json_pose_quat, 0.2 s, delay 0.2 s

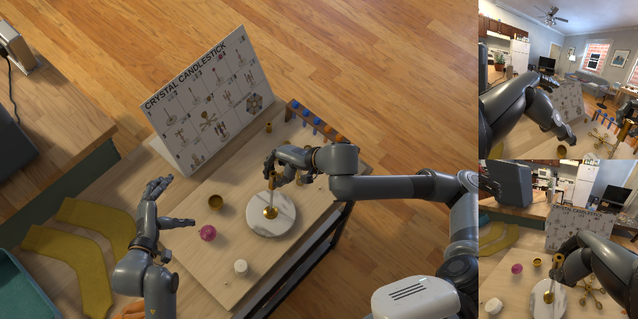R 539 -38 1071, -1 47 -88, 99 11 4, 12, tips 19 30 123, 25 59 125, 6 59 123, -14 43 57. L 569 209 1143, 22 -82 -53, -94 -4 -33, 96, tips 17 13 122, 29 -106 124, 6 -107 125, -18 -107 121. Camera 67 270 2229, 43 -20 -88, -48 -88 -4
{"right": {"position": [0.539, -0.038, 1.071], "rotation": [0.165, -0.644, -0.726, -0.175], "gripper": 0.012, "thumb": [0.019, 0.030, 0.123], "index": [0.025, 0.059, 0.125], "middle": [0.006, 0.059, 0.123], "ring": [-0.014, 0.043, 0.057]}, "left": {"position": [0.569, 0.209, 1.143], "rotation": [0.212, 0.576, -0.660, 0.434], "gripper": 0.096, "thumb": [0.017, 0.013, 0.122], "index": [0.029, -0.106, 0.124], "middle": [0.006, -0.107, 0.125], "ring": [-0.018, -0.107, 0.121]}}

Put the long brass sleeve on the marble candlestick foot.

{"right": {"position": [0.539, -0.037, 0.993], "rotation": [0.167, -0.645, -0.726, -0.172], "gripper": 0.000, "thumb": [0.018, 0.039, 0.121], "index": [0.024, 0.052, 0.122], "middle": [0.006, 0.057, 0.124], "ring": [-0.013, 0.042, 0.057]}, "left": {"position": [0.570, 0.209, 1.142]}}
